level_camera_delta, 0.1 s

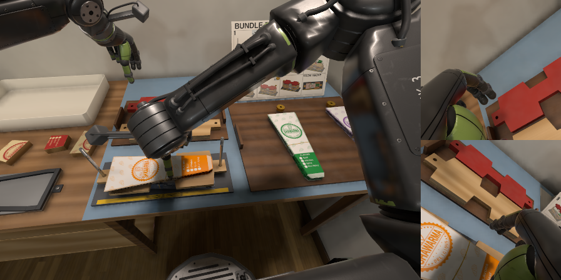R -99 380 279, -3 100 0, -6 0 100, 96, tips 15 -11 123, 24 104 125, 6 105 126, -10 40 66, -21 39 59. L -226 273 501, 1 100 1, 9 1 -100, 59, tips 15 -10 124, 23 -84 126, 6 -84 125, -10 -40 66, -22 -40 59. Base. Head -10 49. Camera 493, 0 76 65, 100 0 0

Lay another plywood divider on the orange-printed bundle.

R537466510500510500500t500500500i500500501r500500500l500500500 L515523495500500500500t500500500i500500500m500500500r500500499l500500500 B500500500
